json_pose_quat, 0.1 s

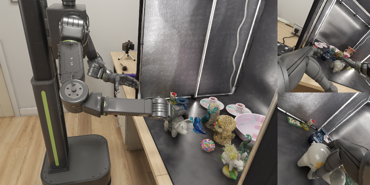R 482 -446 807, 32 13 -94, 76 56 34, 70, tips 13 -5 105, 17 79 105, 3 77 105, -10 72 102, -24 70 92. L 304 -247 892, 32 -90 -29, -94 -34 0, 81, tips 13 19 99, 18 -97 99, 3 -98 101, -11 -98 98, -24 -95 80. Camera 132 -1100 1322, 23 86 -47, 97 -23 5
{"right": {"position": [0.482, -0.446, 0.807], "rotation": [0.117, 0.450, 0.876, 0.132], "gripper": 0.070, "thumb": [0.013, -0.005, 0.105], "index": [0.017, 0.079, 0.105], "middle": [0.003, 0.077, 0.105], "ring": [-0.010, 0.072, 0.102], "little": [-0.024, 0.070, 0.092]}, "left": {"position": [0.304, -0.247, 0.892], "rotation": [0.343, 0.657, -0.461, 0.488], "gripper": 0.081, "thumb": [0.013, 0.019, 0.099], "index": [0.018, -0.097, 0.099], "middle": [0.003, -0.098, 0.101], "ring": [-0.011, -0.098, 0.098], "little": [-0.024, -0.095, 0.080]}}

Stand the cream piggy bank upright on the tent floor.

{"right": {"position": [0.482, -0.446, 0.804], "rotation": [0.118, 0.450, 0.875, 0.130], "gripper": 0.055, "thumb": [0.014, 0.032, 0.105], "index": [0.017, 0.054, 0.103], "middle": [0.003, 0.064, 0.103], "ring": [-0.010, 0.069, 0.102]}, "left": {"thumb": [0.013, 0.018, 0.099], "middle": [0.003, -0.098, 0.100]}}
